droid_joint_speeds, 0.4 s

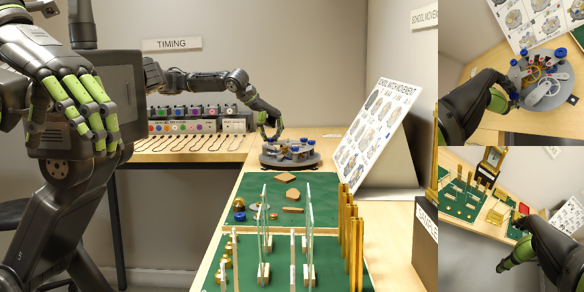R joints -17 79 59 116 86 -97 16, 348 -456 255, 0 0 -100, 100 0 0, 96, tips 15 -12 123, 21 106 124, 4 106 125, -13 107 122, -28 104 102. L joints 113 108 -115 125 53 -68 55, 349 494 67, 0 0 -100, -85 -52 0, 17, tips 16 -31 124, 23 -63 126, 7 -62 125, -10 -40 59, -21 -40 53. Torso joints 430. Base. Camera 684 -835 344, -36 91 -21, 93 35 -5

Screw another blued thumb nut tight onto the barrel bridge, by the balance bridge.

[0.00, 0.00, 0.00, 0.00, 0.00, 0.00, 0.00, 0.00, 0.000, 0.000, 0.000, 0.000, 0.000, 0.000, 0.000, 0.000, 0.000, 0.000, 0.000, 0.000, 0.000, 0.000, 0.000, -0.30, 0.05, 0.30, -0.51, 1.43, 0.59, -2.46, 0.97, 0.000, 0.000, 0.000, 0.000, 0.000, 0.000, 0.000, 0.003, 0.000, 0.000, 0.000, 0.000, -0.001, -0.002, -0.005, 0.000, 0.000, 0.000, 0.000]
